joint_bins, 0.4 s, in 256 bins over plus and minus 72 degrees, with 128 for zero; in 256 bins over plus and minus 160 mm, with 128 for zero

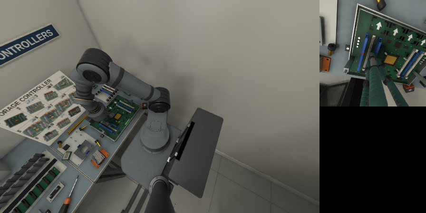R joints 68 -98 39 110 -8 35 -41, 430 36 39, 0 2 -100, 87 -49 -1, 19. Torso joints 794. Base. Camera -27 110 755, 25 -44 -86, -87 -49 0

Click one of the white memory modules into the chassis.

126 133 121 127 125 137 123 38 128 128 128 128
